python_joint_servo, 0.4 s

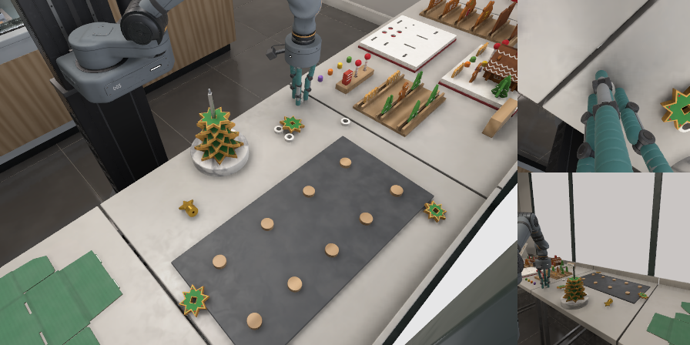R joints -42 -4 45 88 -14 54 -59, 475 404 15, 0 0 -100, 100 0 0, 26. Torso joints 711. Base. Camera 1048 -294 725, -48 42 -77, 69 72 -3
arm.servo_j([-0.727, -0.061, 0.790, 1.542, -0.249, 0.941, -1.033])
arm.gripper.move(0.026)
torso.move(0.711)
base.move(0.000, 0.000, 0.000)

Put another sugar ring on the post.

arm.servo_j([-0.716, -0.069, 0.716, 1.531, -0.279, 1.043, -1.067])
arm.gripper.move(0.020)
